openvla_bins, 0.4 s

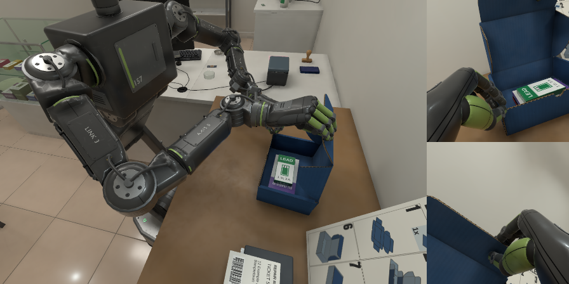R 264 -29 487, 82 56 15, 46 -47 -75, 0, tips 15 35 124, 21 49 125, 4 50 124, -12 49 123, -28 54 109. L 214 -41 752, 17 97 15, -84 7 53, 0, tips 17 -42 122, 21 -54 125, 4 -56 123, -13 -52 121, -28 -54 109. Base. Camera 609, -6 -69 -72

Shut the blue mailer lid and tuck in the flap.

119 136 140 108 167 92 0 128 127 128 128 128 128 129 126 127 128 127 127 128 128 128 128 128 128 128 128 128 0 128 130 129 128 128 128 128 127 128 128 128 128 128 128 128 128 128 128
